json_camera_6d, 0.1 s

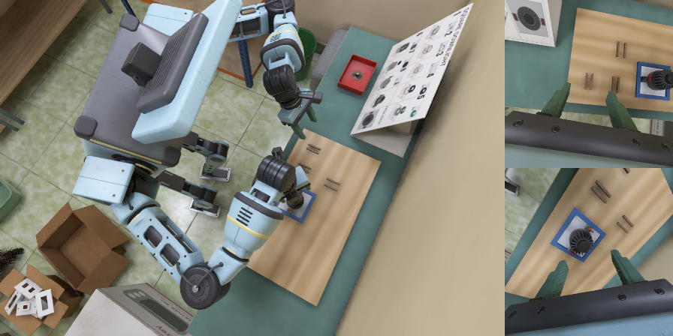R 125 73 893, 33 29 90, 86 -48 -17, 72. L 176 -130 961, 49 52 70, -55 81 -21, 60. Base. Camera 1025, -10 -31 -95
{"right": {"position": [0.125, 0.073, 0.893], "rotation": [-0.379, -0.831, 0.406, 0.864, -0.475, -0.167], "gripper": 0.072}, "left": {"position": [0.176, -0.130, 0.961], "rotation": [0.671, 0.286, -0.684, -0.554, 0.807, -0.205], "gripper": 0.060}, "base": [0.000, 0.000, 0.000]}

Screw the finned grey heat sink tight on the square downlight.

{"right": {"position": [0.120, 0.067, 0.875], "rotation": [-0.412, -0.784, 0.464, 0.796, -0.557, -0.236], "gripper": 0.072}, "left": {"position": [0.176, -0.130, 0.961], "rotation": [0.671, 0.287, -0.684, -0.553, 0.808, -0.204], "gripper": 0.060}, "base": [0.000, 0.000, 0.000]}
